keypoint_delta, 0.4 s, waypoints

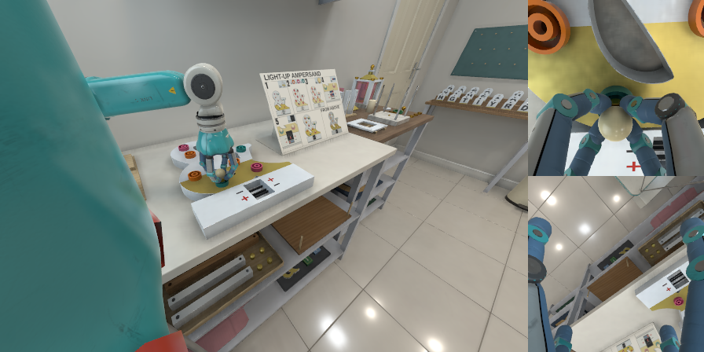R 186 -65 120, 0 100 0, -62 0 78, 126, tips 0 -73 123, 72 0 123, 0 72 123, -72 0 123. L -114 259 382, 0 100 1, 21 -1 98, 16, tips 0 14 122, 15 0 121, 0 -15 121, -15 0 122. Base. Head 52 34. Camera 318, 0 57 82, 100 0 0

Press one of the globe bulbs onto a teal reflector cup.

R499499499501501501501501501 L500500500504500526494501475t500516501i515500501m500484501r484500501 E499499
